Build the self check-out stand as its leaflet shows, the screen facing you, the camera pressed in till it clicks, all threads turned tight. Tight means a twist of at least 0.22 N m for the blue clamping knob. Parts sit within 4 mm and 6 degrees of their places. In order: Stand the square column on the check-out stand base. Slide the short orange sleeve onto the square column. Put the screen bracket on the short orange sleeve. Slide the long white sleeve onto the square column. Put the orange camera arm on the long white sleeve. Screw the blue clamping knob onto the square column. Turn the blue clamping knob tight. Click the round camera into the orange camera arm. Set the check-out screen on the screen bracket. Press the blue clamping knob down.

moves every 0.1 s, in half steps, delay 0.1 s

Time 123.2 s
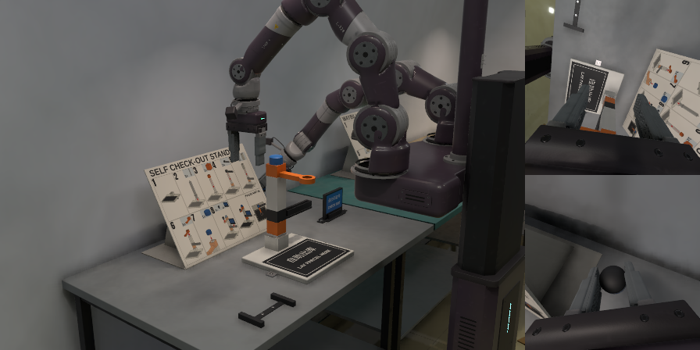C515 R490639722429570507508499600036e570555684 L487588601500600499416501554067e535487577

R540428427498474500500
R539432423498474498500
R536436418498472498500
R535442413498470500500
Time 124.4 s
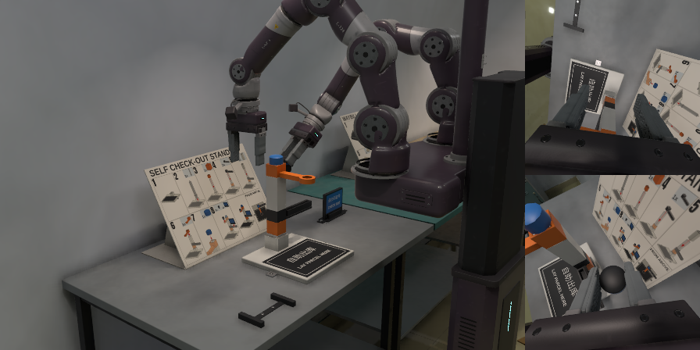C515 R513603667439571464448499585036e585512663 L487588601500600499416501554067e534487577

R535454405498466500500
R536454410498468500500
R535456415498470500500
R527466430498476500500
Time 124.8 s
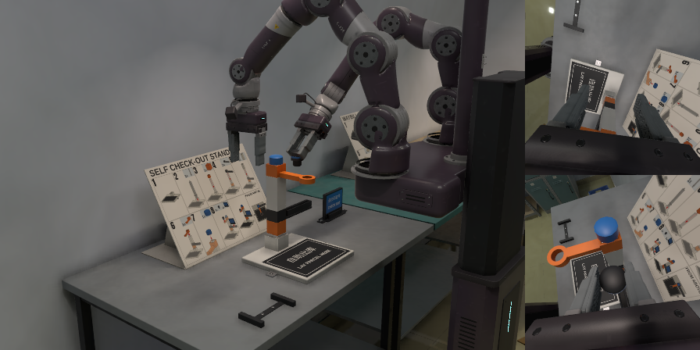C515 R520594648449571451430499571036e589503655 L487588601500600499416501554067e534487577

R521474449498482500500
R512486472
R506494491500496500500
hold
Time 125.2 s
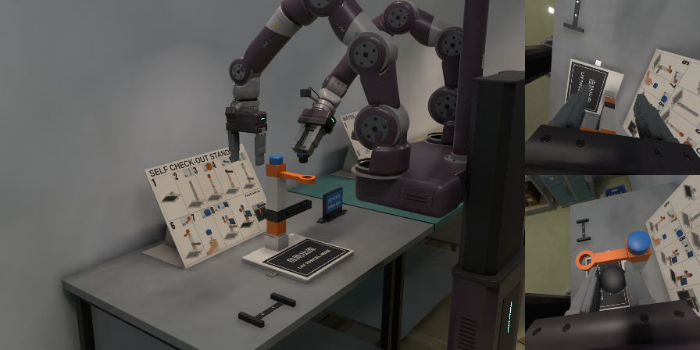C515 R523590639455570446423499564036e592499650 L487588601500600499416500554067e534487577

hold
R503498476
R504500452
R507502432500500498500
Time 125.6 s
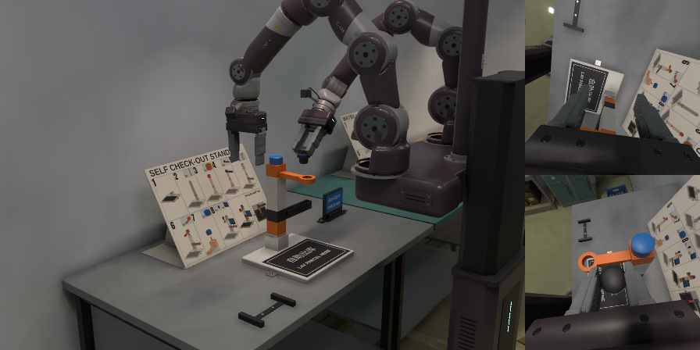C515 R523590635455571445423499563036e593499649 L487588601500600499416500554067e534487577

R509502422
R507506428498502500500
R506508444
R505514468e490502490
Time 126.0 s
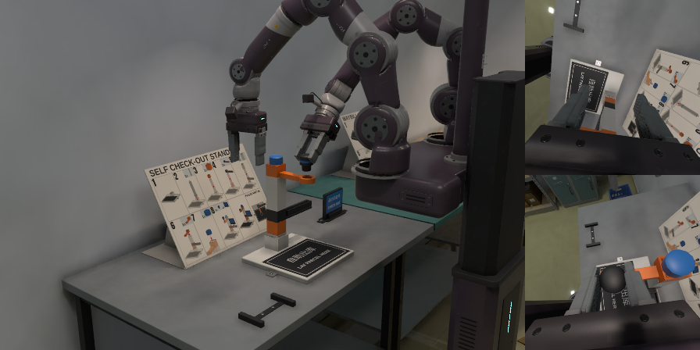C515 R524591620455571446423500564036e594498642 L487588601500600499416500554067e534487577

R504520491 L502498500
R502520500
R504516501500500500500
R504508501
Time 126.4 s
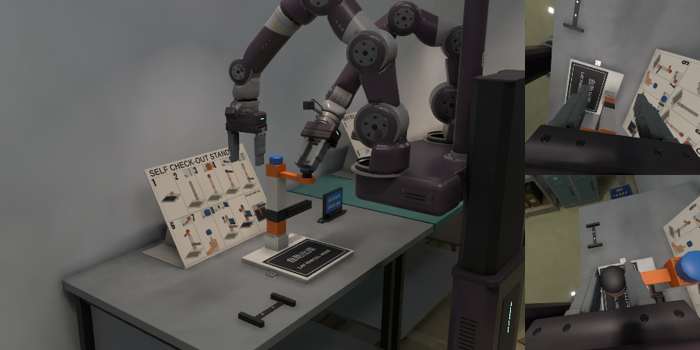C515 R524596617455571445423501564036e592500641 L486589601500600499416500554067e534486577

hold
hold
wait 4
R502500500
hold
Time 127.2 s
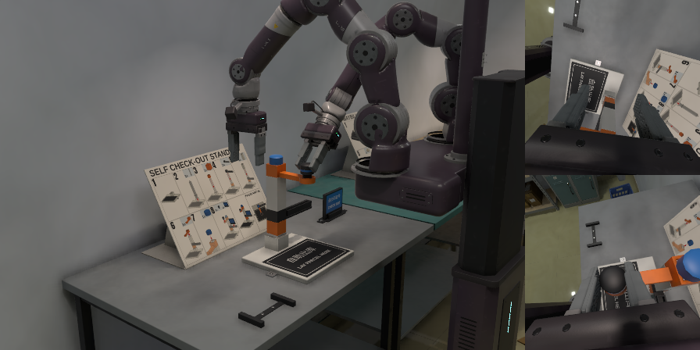C515 R524596617455571445423501564036e591501641 L487588601500600499416500554067e534486577

hold
hold
R504504501
R504512501
R502514500
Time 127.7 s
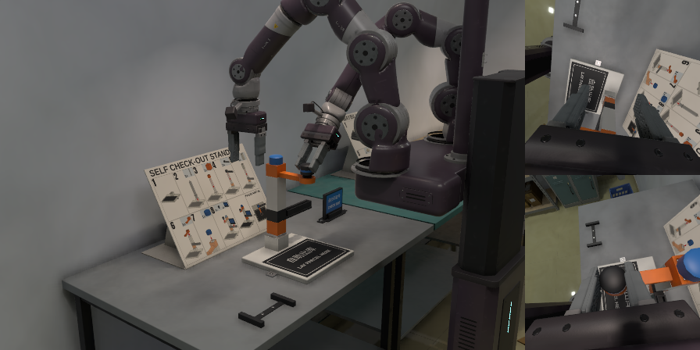C515 R524597618455571445423501564036e591501641 L487588601500600499416500554067e534486577

R502510498
R502512500
R502514500
R502514502
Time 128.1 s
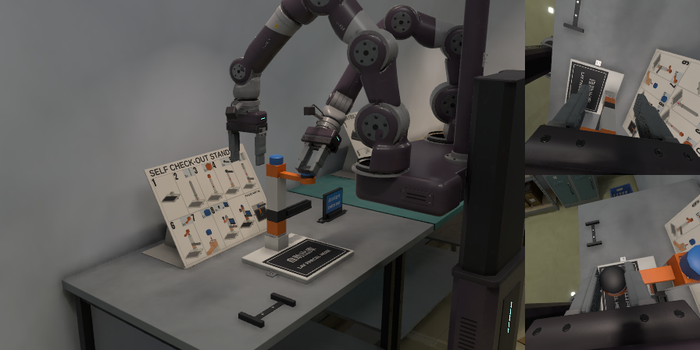C515 R524599617455570445423501564036e590502641 L487588601500600500416500554067e534486577

hold
hold
hold
R497514503
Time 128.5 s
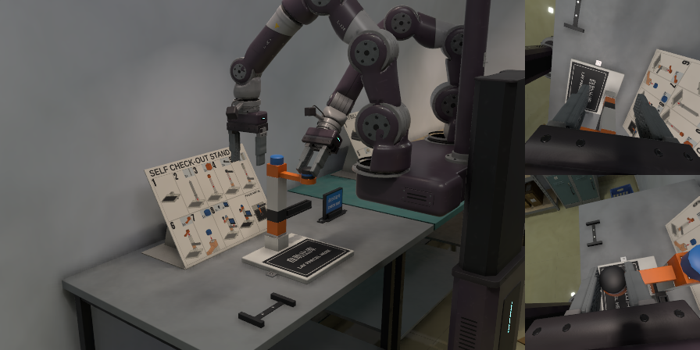C515 R525599617455570445423501563036e589503642 L487588600500600500416500554067e534486577

R497516503
hold
hold
hold
R497506505
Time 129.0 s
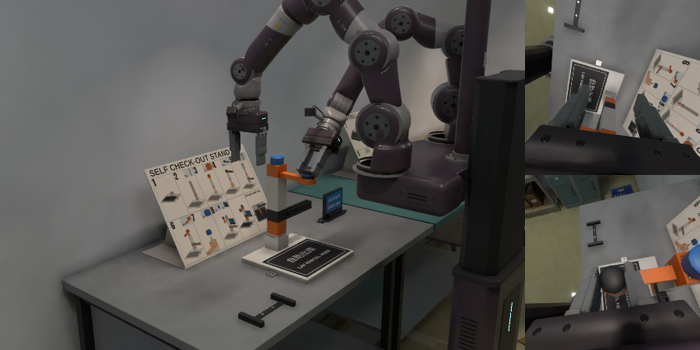C515 R525599617455570444423501563036e589503642 L487588600500600500416500554067e534486577

R497498505
R497492503
R500488502
hold
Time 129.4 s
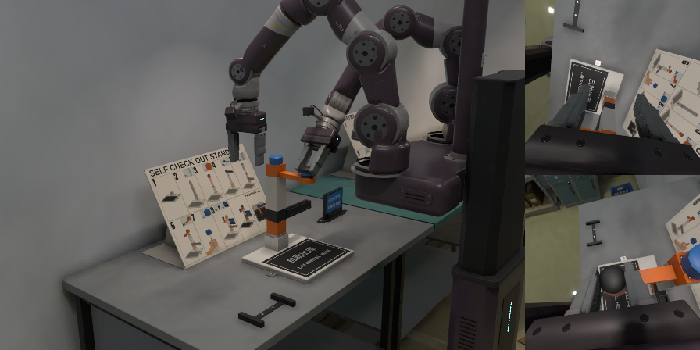C515 R524599618456571445423502564036e589502642 L486589601500600499416501554067e534486577

hold
hold
hold
hold
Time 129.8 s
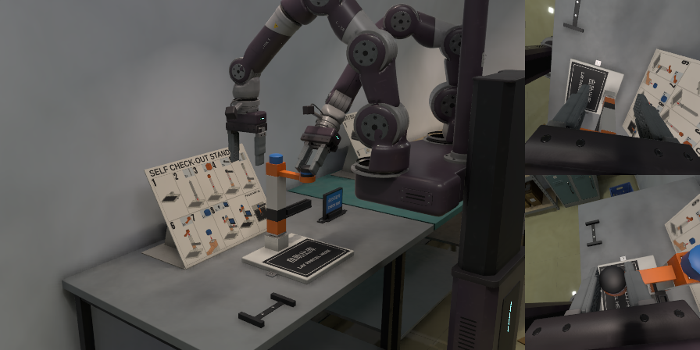C515 R524598618456571445423501564036e590502641 L487588601500600499416500554067e534486577

R502500500
R502504500
hold
R504500501
hold
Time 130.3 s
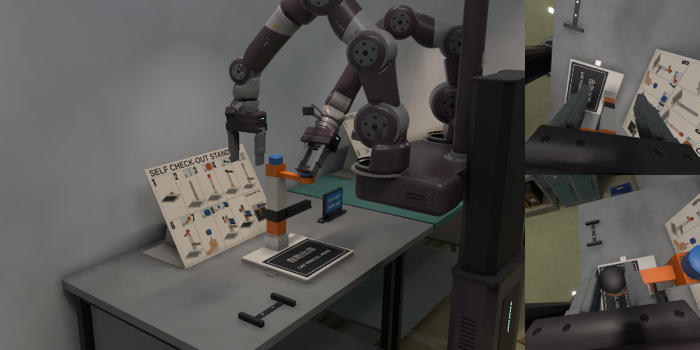C515 R524599617456571445423501564036e589502641 L487588601500600499416500554067e534486577

hold
R502500500
R502500500502500500529
hold
hold
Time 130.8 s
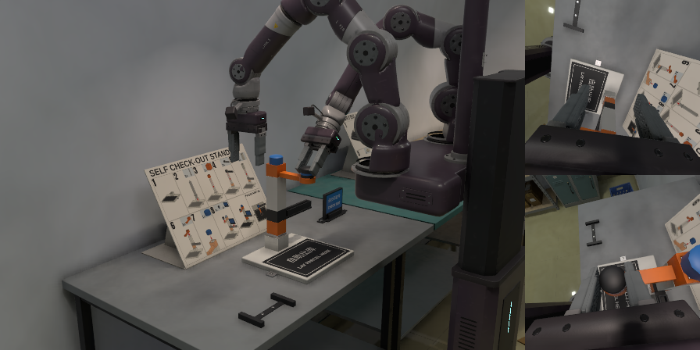C515 R524599618456571445423501564044e590502641 L487588601500600499416500554067e534486577

hold
hold
hold
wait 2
R514480513
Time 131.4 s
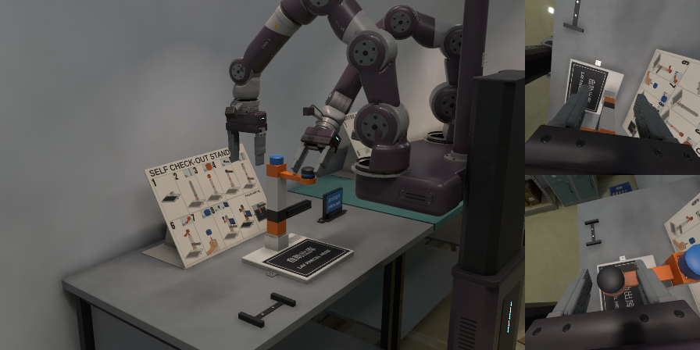C515 R524599618455571446423501564065e590502641 L487588601500600499416500554067e534486577

R525464528
R532460540
R536468553500500500497
R536494569
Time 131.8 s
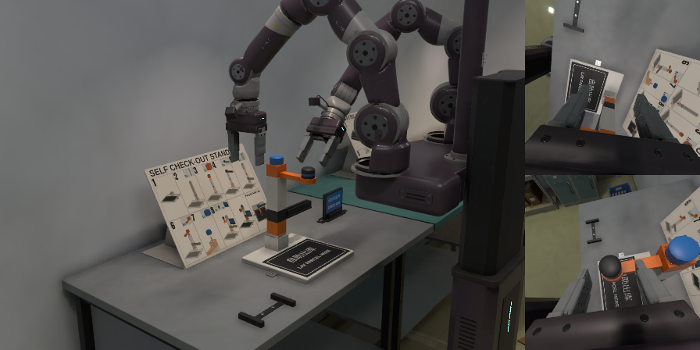C515 R529592624455571446423500564064e595498643 L487588601500600500416500554067e534486577

R533524585
R532542591498498500500
R531544593500498500496
R533546593
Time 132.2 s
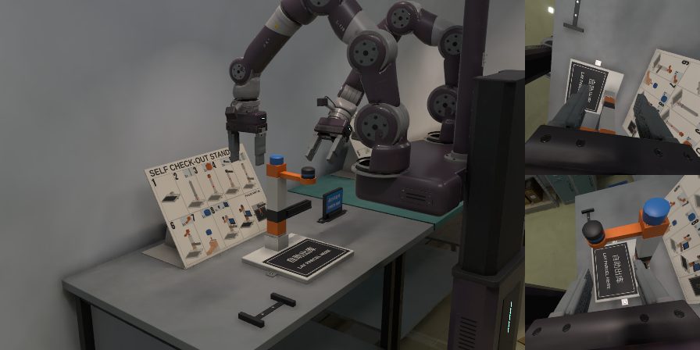C515 R536598643455570445423501563058e595500652 L487588601500600500416500554067e534486577

R533548593
R533548593
R532546591500500500497
R532546591
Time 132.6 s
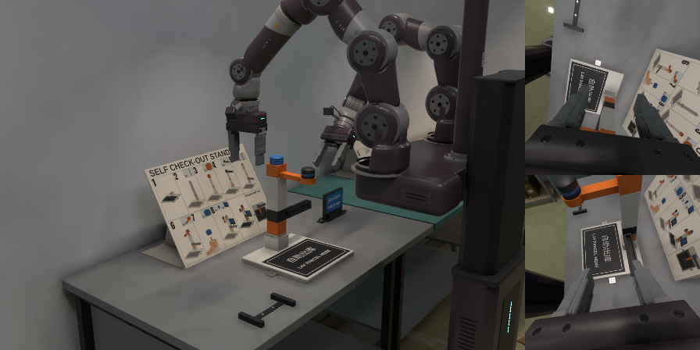C515 R543608663455570444422501563055e594508666 L487588601500600500416500554067e534486577

R531548593
R531548595
R531548593502498500496
R531546593
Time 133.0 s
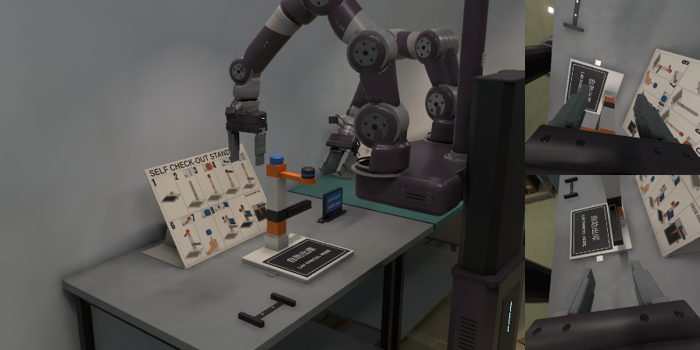C515 R549618683456570444422501563051e595519681 L487588601500600500416500554067e534486577

R531546593
R533548593
R532548591502500498496
R530546590
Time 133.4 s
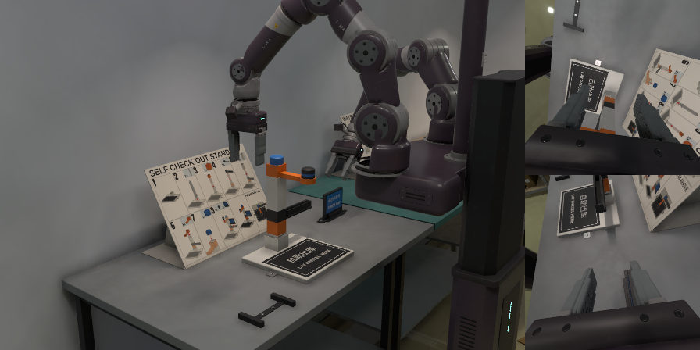C515 R556628704456570443421501562047e598533695 L487588601500600500416500554067e534486577

R528544586
R524536569502500500500
R518528549
R511514525
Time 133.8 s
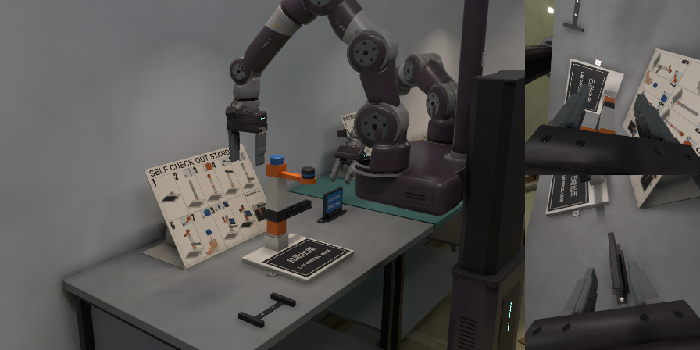C515 R561637721457570443421501561047e602549704 L487588601500600499416500554067e534486577

R505504507
hold
hold
hold
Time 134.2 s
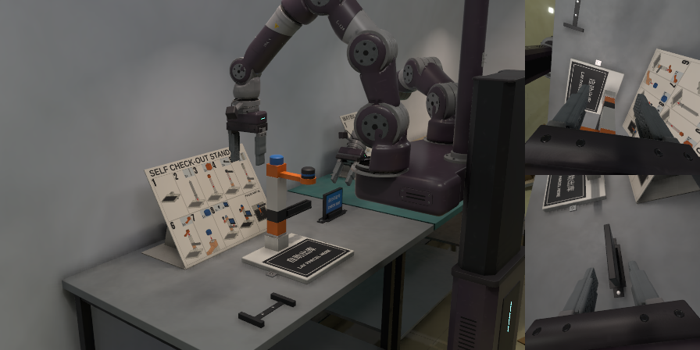C515 R562638723457570444421501561047e603553705 L487588601500600499416500554067e534486577

hold
R498498498
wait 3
R494512489
R487528477500502500500
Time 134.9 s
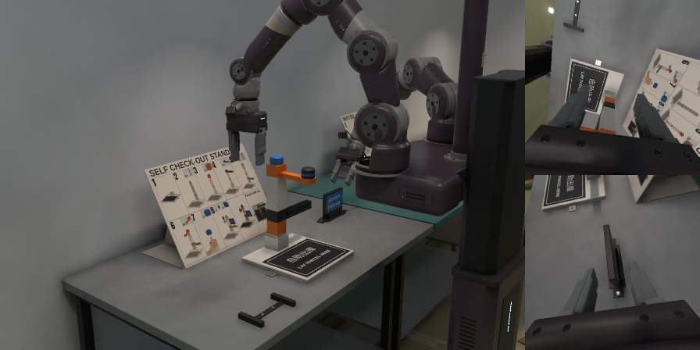C515 R562638723457571444421501562047e603553705 L487588601500600499416500554067e534486577

R480538467
R479542465502502500500
R479540465
R480534469
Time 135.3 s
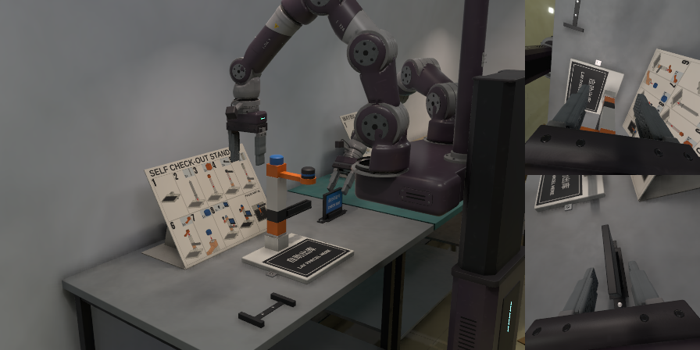C515 R558646717456571444422501562047e600557703 L487588601500600499416500554067e534486577

R483528476
R488520481
R494508489
R499502496
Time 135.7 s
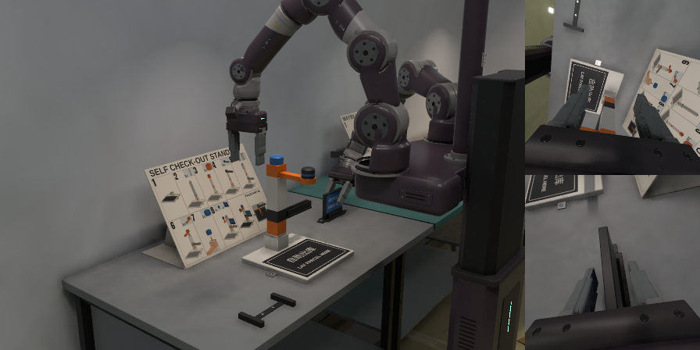C515 R554653712456571445422500562047e597560702 L487588601500600499416500554067e534486577

hold
R502498498500500500460
R500498498500500500460
R500498498500500500470
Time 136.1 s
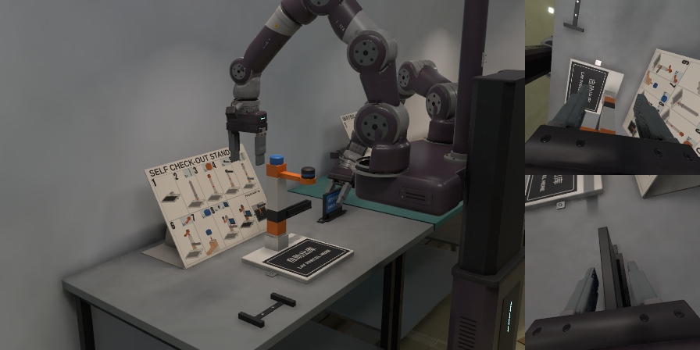C515 R554653711456571445422500562030e597561702 L487588601500600499416500554067e534486577

hold
hold
hold
R500476498
R501454496
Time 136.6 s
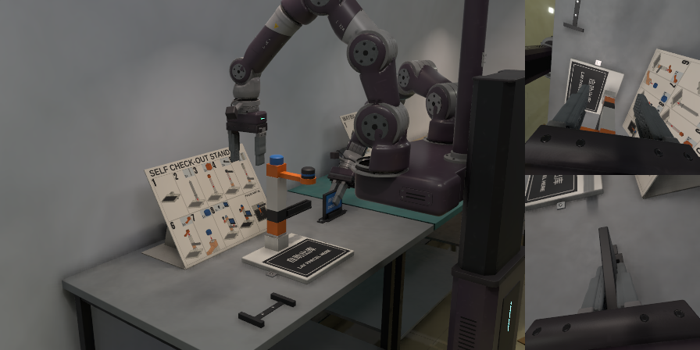C515 R554653711456571445422500563016e597561702 L487588601500600499416500554067e534486577

R498440481
R492436461
R485442437
R481450418
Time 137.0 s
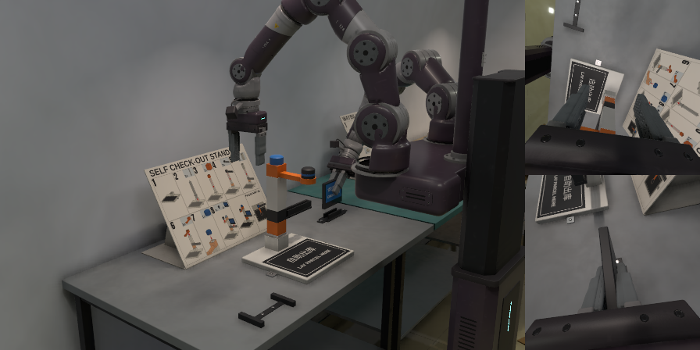C515 R552641706456571445422500563016e596548699 L487588601500600499416500554067e534486577

R479454409498500500500
R479454407
R481454408
R481454408
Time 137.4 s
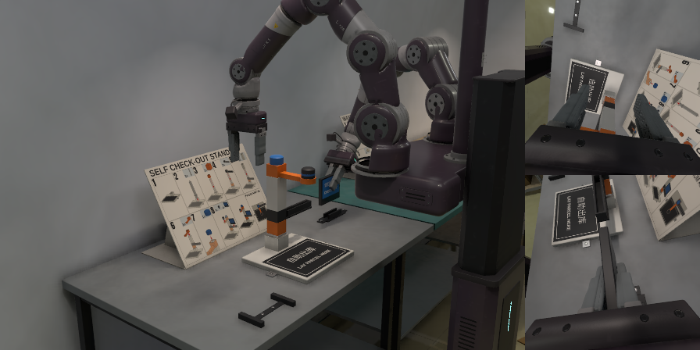C515 R547632687456571445422500563016e593533689 L487588601500600499416501554067e534486577

R481456408
R481456408
R483456410
R483458417
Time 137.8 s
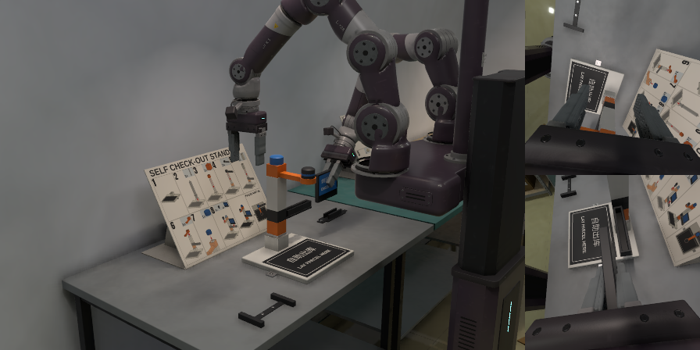C515 R543623667456571445422500563016e590522677 L487588601500600499416501554067e534486577

R486466432
R492474451
R497484475
R500494492
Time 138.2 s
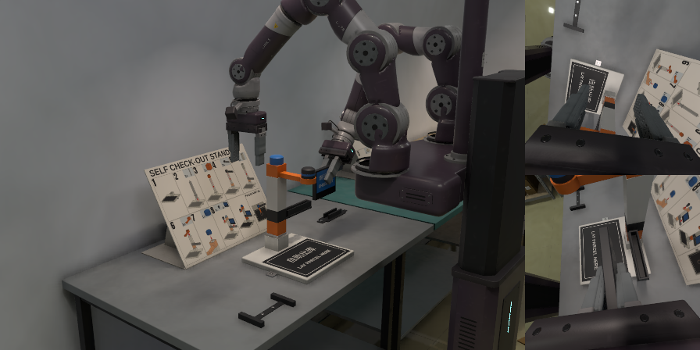C515 R540616654456571445422500563016e589514666 L487588601500600499416500554067e534486577

hold
hold
R480500498
R456502495502500500500
